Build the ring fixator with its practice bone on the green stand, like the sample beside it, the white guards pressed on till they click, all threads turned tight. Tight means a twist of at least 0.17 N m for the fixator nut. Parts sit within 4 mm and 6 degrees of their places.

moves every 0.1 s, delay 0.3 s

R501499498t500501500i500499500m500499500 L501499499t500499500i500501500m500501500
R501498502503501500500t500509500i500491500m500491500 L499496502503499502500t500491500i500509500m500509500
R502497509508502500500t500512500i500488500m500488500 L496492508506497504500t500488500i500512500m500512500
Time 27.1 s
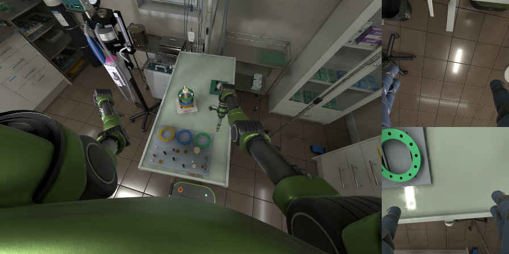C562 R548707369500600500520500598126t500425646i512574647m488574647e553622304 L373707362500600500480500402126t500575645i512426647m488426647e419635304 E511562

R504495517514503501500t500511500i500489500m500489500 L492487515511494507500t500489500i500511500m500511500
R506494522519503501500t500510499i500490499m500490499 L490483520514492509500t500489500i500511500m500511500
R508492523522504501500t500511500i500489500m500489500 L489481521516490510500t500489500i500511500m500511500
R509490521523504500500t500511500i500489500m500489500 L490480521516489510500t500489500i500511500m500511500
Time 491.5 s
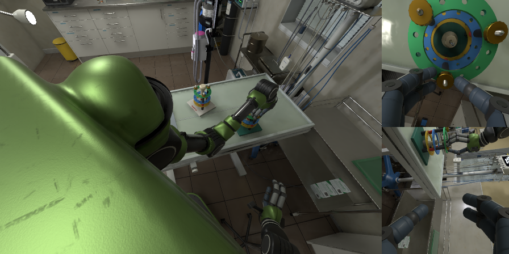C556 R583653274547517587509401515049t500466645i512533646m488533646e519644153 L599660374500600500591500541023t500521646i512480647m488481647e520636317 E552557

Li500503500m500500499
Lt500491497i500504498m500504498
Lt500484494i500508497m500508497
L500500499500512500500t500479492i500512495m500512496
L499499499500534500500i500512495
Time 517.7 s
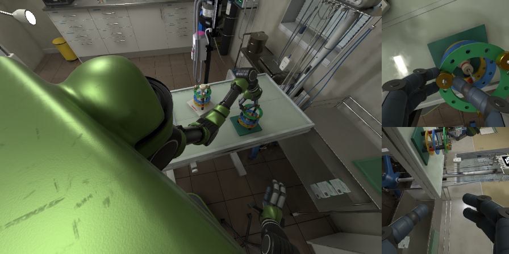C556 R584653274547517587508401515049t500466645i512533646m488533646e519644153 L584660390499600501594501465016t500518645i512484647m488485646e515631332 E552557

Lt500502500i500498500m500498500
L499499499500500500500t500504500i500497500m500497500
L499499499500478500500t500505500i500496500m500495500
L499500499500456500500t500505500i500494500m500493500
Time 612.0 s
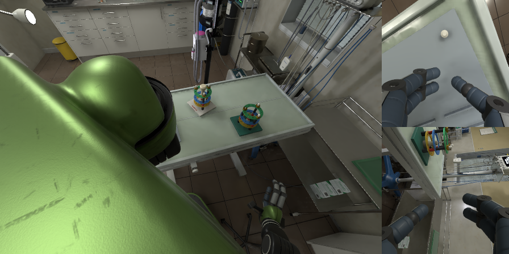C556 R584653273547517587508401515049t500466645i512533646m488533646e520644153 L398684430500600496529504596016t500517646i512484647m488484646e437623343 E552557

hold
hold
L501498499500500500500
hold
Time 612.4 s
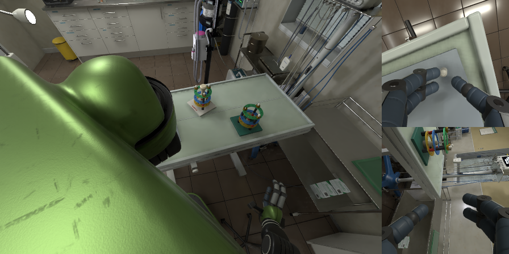C556 R584653273547517587508401515049t500466645i512533646m488533646e520644153 L387690433500600496520504598016t500517646i512484647m488484646e431613348 E552557

hold
hold
hold
L501499499
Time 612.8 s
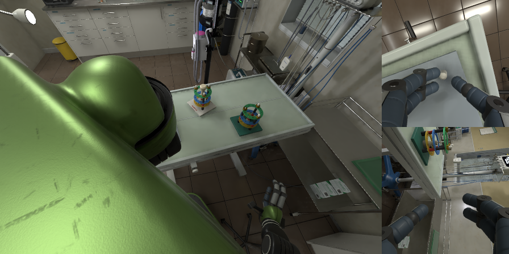C556 R584653273547517587508401515049t500466645i512533646m488533646e520644153 L387690433500600496520504598016t500517646i512484647m488484646e430612348 E552557

L502502498
L503507498
L504512497
L503515497
L502513498
hold
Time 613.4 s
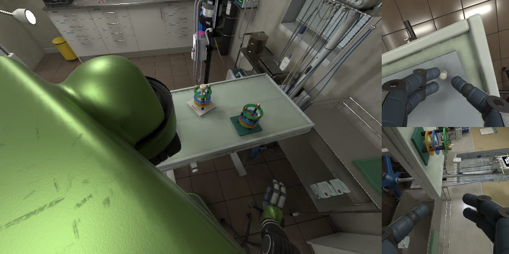C556 R584653273547517587508401515049t500466645i512533646m488533646e520644153 L387691433500600496520504598016t500517646i512484647m488484646e430612348 E552557

hold
hold
Lt500495500i500505500m500504500
hold
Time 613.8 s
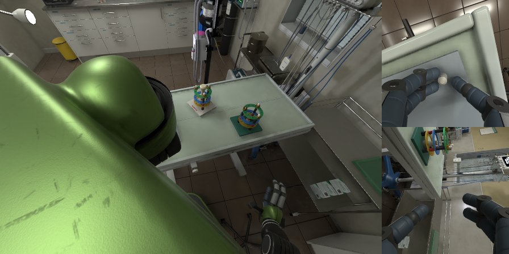C556 R584653273547517587508401515049t500466645i512533646m488533646e520644153 L388695433500600496520504598016t500517645i512484647m488484646e430609350 E552557

Li500505500m500504500
Lt500495500i500505500m500505500
Lt500495500i500505500
Li500505500m500505500
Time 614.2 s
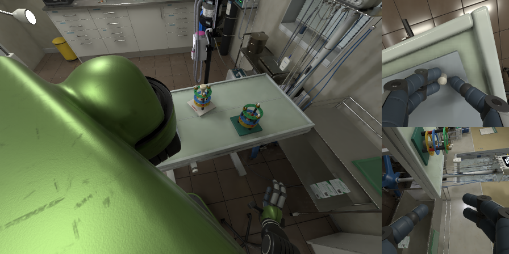C556 R584653273547517587508401515049t500466645i512533646m488533646e520644153 L388695433500600497520503598010t500514645i512487647m488486646e429609350 E552557

Lt500501500i500500499m500505500
Lt500497498i500503498m500502499
Lt500495498i500504498m500502498
hold
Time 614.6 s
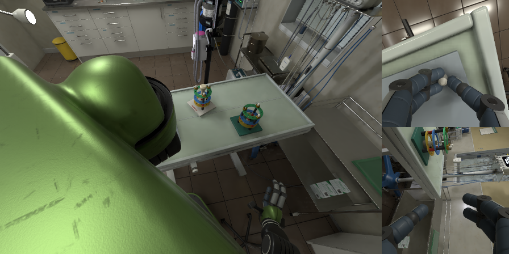C556 R584653273547517587508401515049t500466645i512533646m488533646e520644153 L388695433500600497520503598003t500510646i512490648m488490647e429609350 E552557

L501496498m500502499
L501490498t500496499
L501484498
L500478499
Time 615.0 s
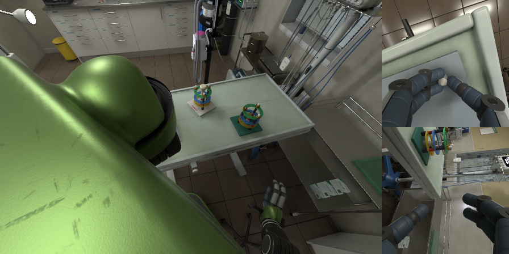C556 R584653273547517587508401515049t500466645i512533646m488533646e520644153 L388695433500600496520504598002t500510645i512491647m488490646e430609350 E552557

L501481498
L500487499
hold
hold
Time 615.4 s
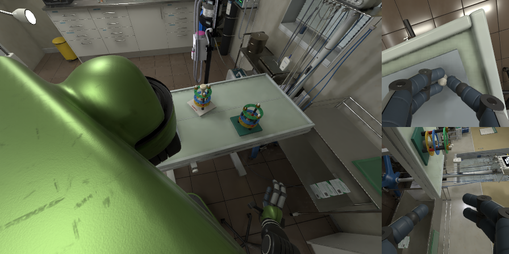C556 R584653273547517587508401515049t500466645i512533646m488533646e520644153 L388691433500600496520504598003t500510646i512491647m488490647e431614347 E552557

hold
hold
hold
L501498498
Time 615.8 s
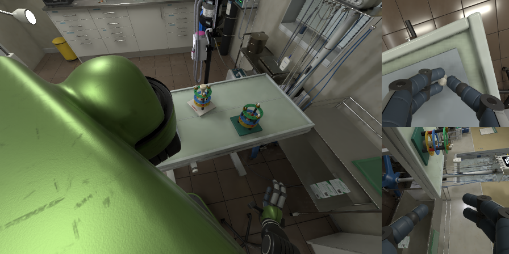C556 R584653273547517587508401515049t500466645i512533646m488533646e520644153 L388689433500600496520504598003t500510646i512491647m488490647e432615347 E552557

L502498498
hold
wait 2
L507486498501503501500
L516474496501506501500
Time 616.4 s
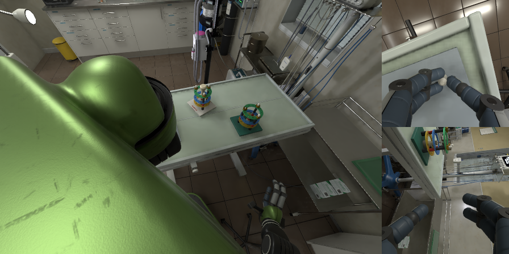C556 R584653273547517587508401515049t500466645i512533646m488533646e520644153 L388688432500600496520504598003t500510646i512491647m488490647e432616346 E552557

L532466492500509500500
L545465489499511500500
L555468487499513500500
L559472487500514500500
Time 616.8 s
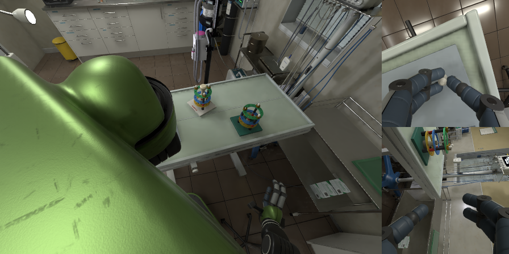C556 R584653273547517587508401515049t500466645i512533646m488533646e520644153 L392683432498600497525503597003t500510646i512491647m488490647e436622343 E552557

L561476486500514499500
L562479486499513499500
L563481486499513499500
L564483486499513500500
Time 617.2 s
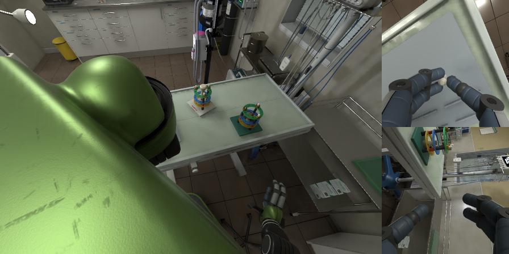C556 R584653273547517587508401515049t500466645i512533646m488533646e520644153 L407673428498600497537503593002t500510646i512491647m488490647e443630339 E552557

L564484486499514500500
L564484486499514500500
L564485486499514499500
L564486486500513499500
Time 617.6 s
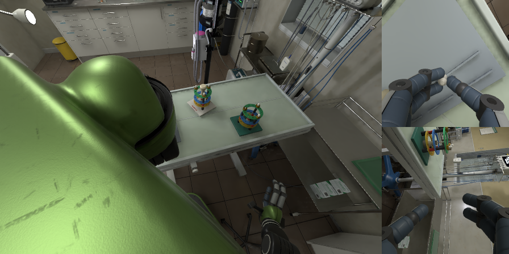C556 R584653274547517587508401515049t500466645i512533646m488533646e520644153 L432666423497600497553504585002t500510646i512491647m488490647e455639333 E552557

L564487486500513499500
L564488485500513500500
L564488486499513500500
L564489485499513500500
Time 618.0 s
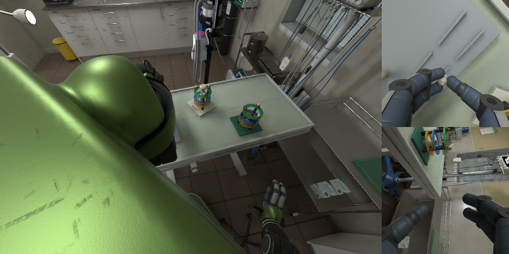C556 R584653274547517587508401515049t500466645i512533646m488533646e520644153 L454661418497600498566504575002t500510646i512491647m488490647e464642330 E552557

L564489486499513499500
L564489485500513499500
L564490485500513499500
L564490485500514500500
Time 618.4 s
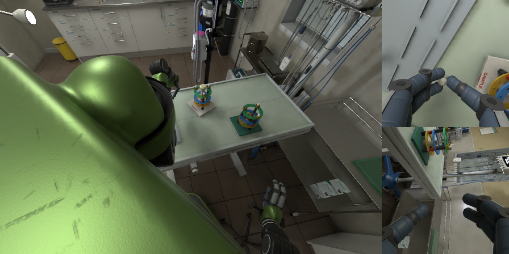C556 R584653274547517587508401515049t500466645i512533646m488533646e520644153 L477657413496600498578505563002t500510646i512491647m488490647e472644329 E552557

L564491485500514500500
L564491485500513500500
L564491485500513499500
L564491485500513499500
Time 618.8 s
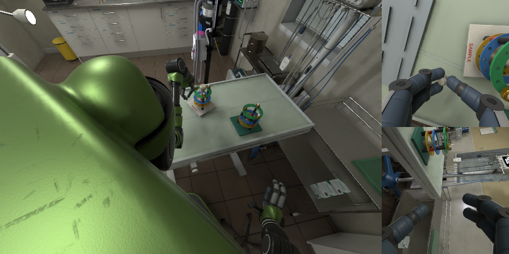C556 R584653274547517587508401515049t500466645i512533646m488533646e520644153 L500654408495600498587505549002t500510646i512491647m488490647e480644328 E552557

L564492485500513499500
L564493485500513500500
L564494486500513500500
L564494486500514500500
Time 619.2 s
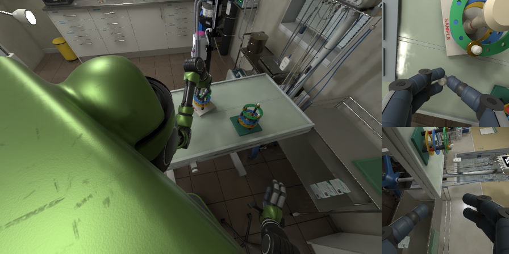C556 R584653274547517587508401515049t500466645i512533646m488533646e520644153 L522651403495600499594505535002t500510646i512491647m488490647e489642329 E552557

L564495485499514499500
L564495485500513499500
L564496485500513499500
L564498485500513500500
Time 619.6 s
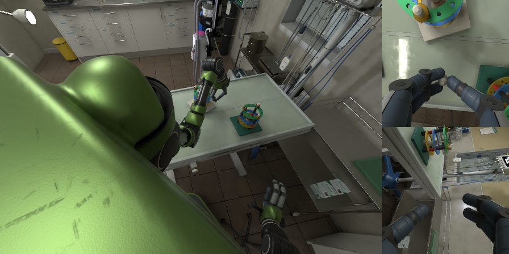C556 R584653274547517587508401515049t500466645i512533646m488533646e519644153 L545649398494600500598506519002t500510646i512491647m488490647e499639330 E552557

L562499486500513500500
L558502487500512500500
L547505489500510499500
L534507491500507499500
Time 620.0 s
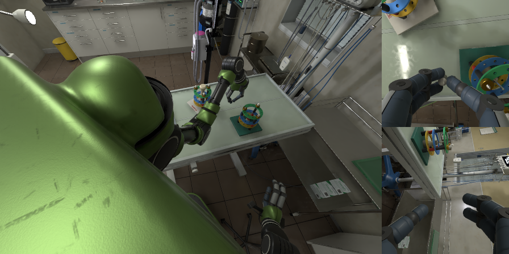C556 R584653274547517587508401515049t500466645i512533646m488533646e519644153 L568649393494600500600506503002t500510646i512491647m488490647e511633332 E552557

L518505494500504499500
L507502497
hold
hold
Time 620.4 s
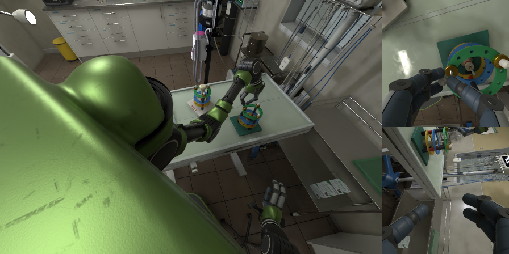C556 R583653273547517587509401515049t500466645i512533646m488533646e519644153 L583651390494600500599506491002t500510646i512491647m488490647e517629332 E552557

hold
hold
hold
L498499500i500503499m500504498
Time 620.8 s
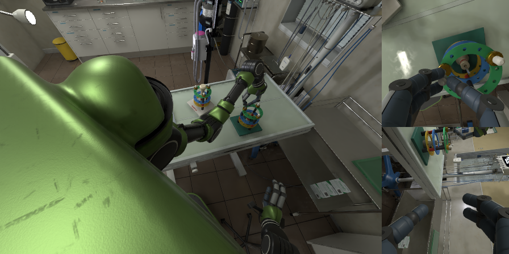C556 R583653273547517587508401515049t500466645i512533646m488533646e519644153 L585651389495600500599505490002t500510646i512491647m488490647e518629332 E552557

L498500500
hold
hold
L499499499
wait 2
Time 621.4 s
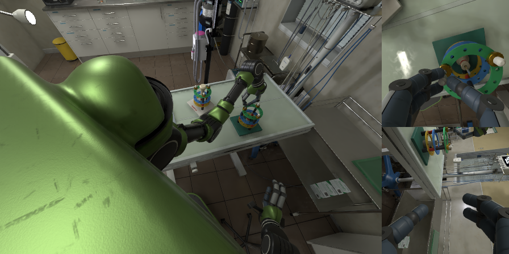C556 R583653273547517587508401515049t500466645i512533646m488533646e519644153 L584651390495600500599505490002t500510646i512490647m488491646e517629332 E552557

L499502499502501499500
L499505498504501498500
L499508498504501498500
L499509498502500498500t500496498m500502499
L499510499
L499509499
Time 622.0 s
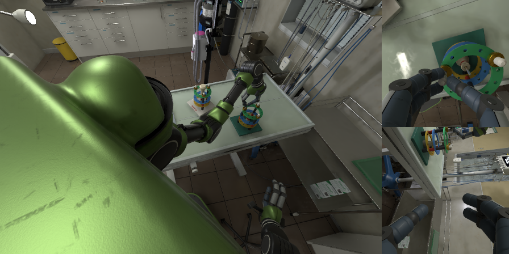C556 R583653273547517587508401515049t500466645i512533646m488533646e519644153 L584652390496600502599505490002t500510646i512490647m488491646e517630331 E552557

L499507499
hold
hold
hold
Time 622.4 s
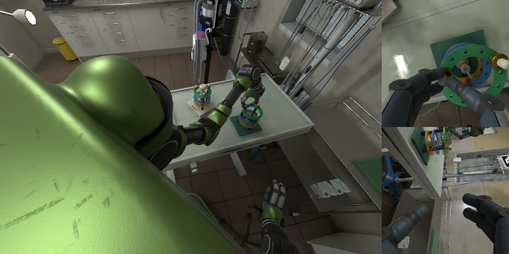C556 R583653274547517587508401515049t500466645i512533646m488533646e519644153 L584656390497600504599503490002t500509645i512490647m488490646e515632329 E552557

hold
Lt500498500i500502500m500501500
Lt500499500i500501500m500501500
Lt500501500i500498500m500498500
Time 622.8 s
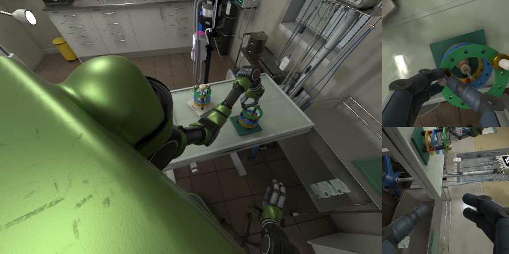C556 R583653274547517587509401515049t500466645i512533646m488533646e519644153 L584657389497600504599503490002t500509645i512491647m488490646e515633329 E552557

Lt500503500i500497500m500497500
Lt500504500i500495500m500495500
Lt500509499i500491499m500491500
Lt500516499i500484499m500484500
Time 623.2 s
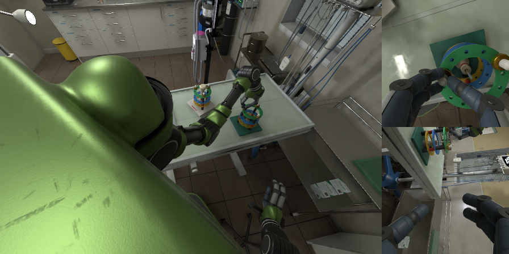C556 R583653273547517587508401515049t500466645i512533646m488533646e519644153 L584657389497600504599503490004t500511646i512490647m488489646e515633329 E552557

Lt500521500i500479500m500479501
Lm500484500
Lm500490500
Lt500504500
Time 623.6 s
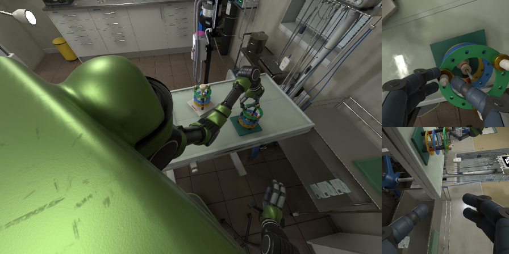C556 R583653273547517587508401515049t500466645i512533646m488533646e519644153 L584657390497600504599503490027t500522645i512479646m488478646e515633329 E552557

hold
hold
hold
hold
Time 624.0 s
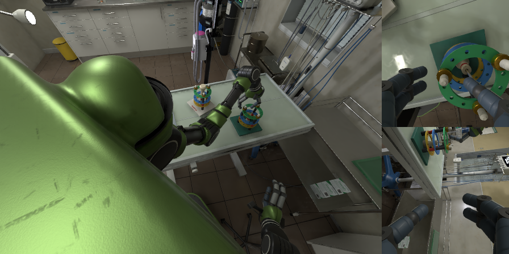C556 R583653274547517587508401515049t500466645i512533646m488533646e519644153 L584657389497600504599503490053t500536646i512465647m488465646e515633329 E552557

hold
L499494499
L499486499
L495481500
L487484501499500499500
L479491502498500499500
L474496502497500498500
